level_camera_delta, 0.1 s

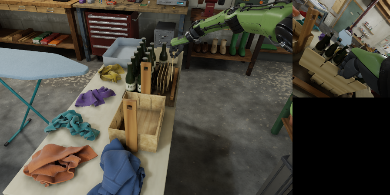R 166 533 1087, -12 98 13, -97 -14 19, 0, tips 15 42 124, 17 54 125, 6 45 63, -10 43 56. Base. Camera 773, 0 61 79, 100 -1 0

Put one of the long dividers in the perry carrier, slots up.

R493492500500499500500t505525488i505475487m500500500r500500500 B500500500
